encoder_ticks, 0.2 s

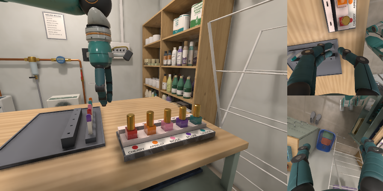R joints 156 -13 116 111 50 98 27, 329 -270 377, 0 0 -100, 0 100 0, 126, tips 0 -75 146, 12 74 147, -12 74 147. L joints 68 104 -60 126 -78 80 -85, 327 379 146, 1 0 -100, -58 -82 0, 13, tips 0 16 145, 12 -15 147, -12 -15 146. Torso joints 483. Base. Head 45 14. Camera 174 66 239, 68 69 -25, 71 -70 0
3818,1895,3371,3315,2615,3165,2351,126,0,-75,146,12,74,147,-12,74,147,2823,3236,1367,3484,1161,2957,1080,13,0,16,145,12,-15,147,-12,-15,146,483,0,0,2048,2564,2211

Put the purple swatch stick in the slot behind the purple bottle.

3818,1894,3371,3315,2615,3165,2352,126,0,-75,146,12,74,147,-12,74,147,2811,3264,1365,3489,1168,2943,1164,14,0,16,145,12,-15,146,-12,-15,146,483,0,0,2048,2563,2211
